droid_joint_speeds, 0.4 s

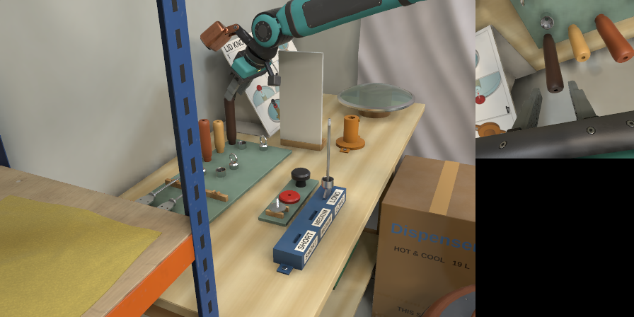R joints -6 7 102 0 34 0, 842 84 166, 60 6 -80, -11 99 0, 42. Camera -19 897 545, 66 -61 -44, -70 -71 -6

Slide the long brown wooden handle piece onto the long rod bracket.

[0.00, 0.08, 0.00, 0.03, -0.09, -0.02, 0.62]
